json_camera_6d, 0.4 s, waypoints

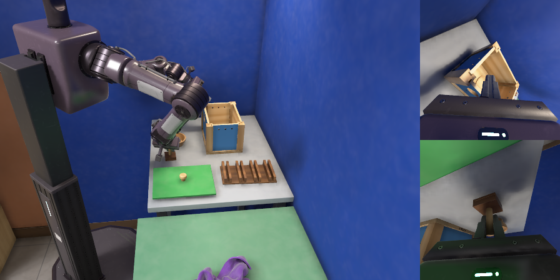R -180 41 1514, 8 32 94, -99 -10 12, 13. L -9 -199 1605, 75 57 33, 55 -26 -80, 0. Base. Camera 1766, 2 -84 -55
{"right": {"position": [-0.180, 0.041, 1.514], "rotation": [-0.137, 0.940, -0.312, -0.988, -0.105, 0.116], "gripper": 0.013}, "left": {"position": [-0.009, -0.199, 1.605], "rotation": [0.371, -0.778, 0.507, 0.545, -0.259, -0.797], "gripper": 0.000}, "base": [0.000, 0.000, 0.000]}

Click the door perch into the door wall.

{"right": {"position": [-0.180, 0.035, 1.511], "rotation": [-0.136, 0.940, -0.312, -0.988, -0.103, 0.118], "gripper": 0.000}, "left": {"position": [-0.009, -0.199, 1.605], "rotation": [0.368, -0.779, 0.508, 0.538, -0.267, -0.800], "gripper": 0.000}, "base": [0.000, 0.000, 0.000]}
